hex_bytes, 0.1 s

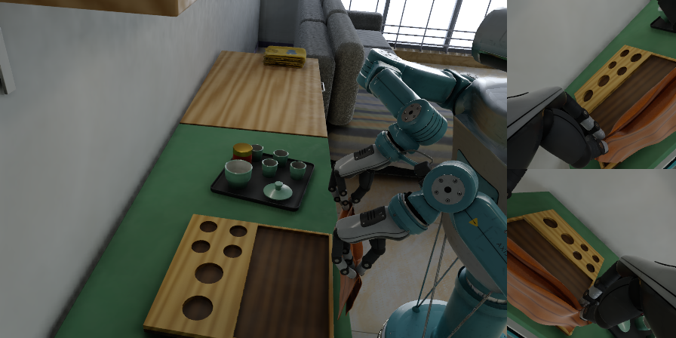R 224 505 704, -1 100 1, -99 -1 15, 0, tips 11 37 124, 22 46 124, 4 51 126. L 195 504 515, 0 100 0, 99 0 -15, 0, tips 16 -29 123, 21 -44 123, 5 -43 124. Base. Camera 659, 3 52 85, 100 -6 0

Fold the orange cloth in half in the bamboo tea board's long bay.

80A7FA8C8800800800FFF8008008008008008008008008007EF8078C68007FD7F0FFF800800800800800800800800800800800800
